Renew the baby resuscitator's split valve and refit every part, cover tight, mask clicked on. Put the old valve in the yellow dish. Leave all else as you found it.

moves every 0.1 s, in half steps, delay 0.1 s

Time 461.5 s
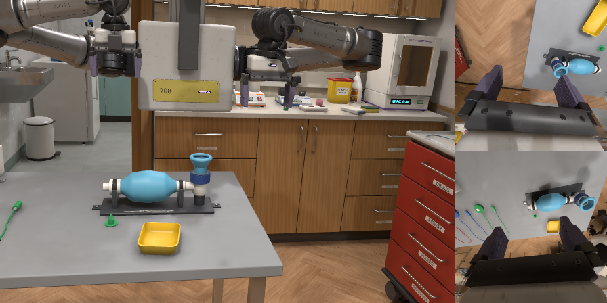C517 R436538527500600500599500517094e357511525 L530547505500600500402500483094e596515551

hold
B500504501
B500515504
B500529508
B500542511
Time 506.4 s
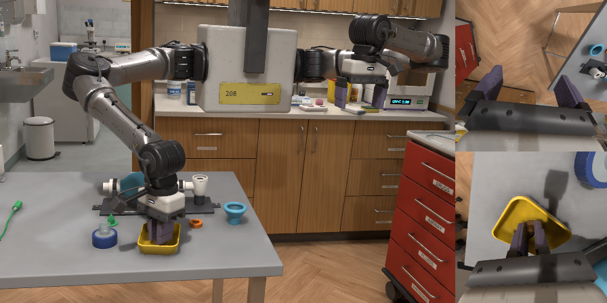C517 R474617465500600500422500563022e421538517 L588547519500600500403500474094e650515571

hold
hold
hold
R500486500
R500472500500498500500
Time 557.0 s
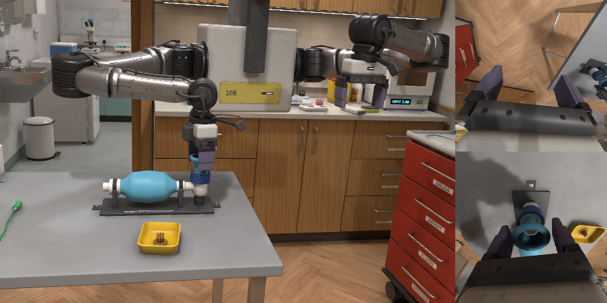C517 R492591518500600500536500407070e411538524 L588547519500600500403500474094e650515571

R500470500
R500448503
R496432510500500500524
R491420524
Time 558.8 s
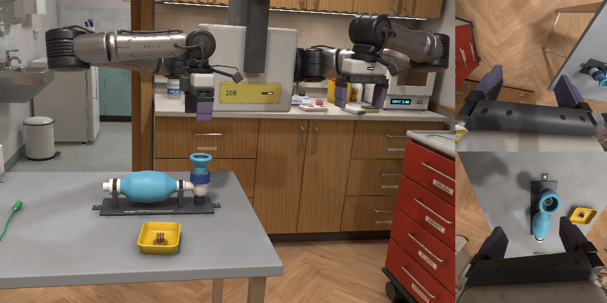C517 R488562530500600500536499407094e407524527 L588547519500600500403500474094e650515571

hold
hold
hold
hold
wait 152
done
